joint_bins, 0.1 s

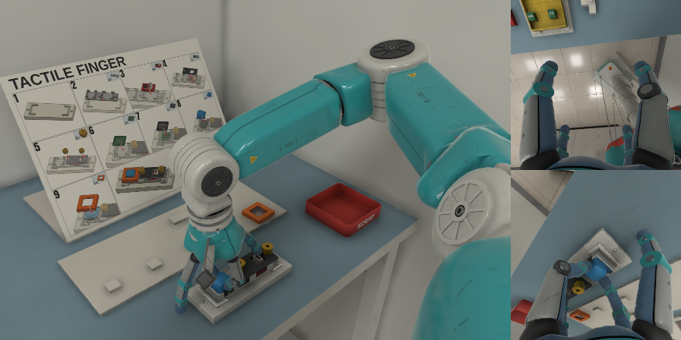R joints 27 94 -40 124 -98 83 -101, 311 -466 42, -7 -15 -99, 78 -62 4, 19, tips 0 -17 123, 76 0 122, 0 16 123, -76 0 122. L joints 106 18 -66 74 -77 100 -9, 416 -49 260, 0 0 -100, 0 -100 0, 126, tips 0 73 123, 73 0 123, 0 -73 123, -73 0 123. Torso joints 472. Camera 208 36 536, 10 -85 -51, -99 -14 4

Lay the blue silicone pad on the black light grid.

128 128 128 128 128 128 128 11 128 125 129 128 128 128 128 133 130 128 128 128 128 128 128 128 128 128 128 255 128 128 128 128 128 128 128 128 128 128 128 128 128
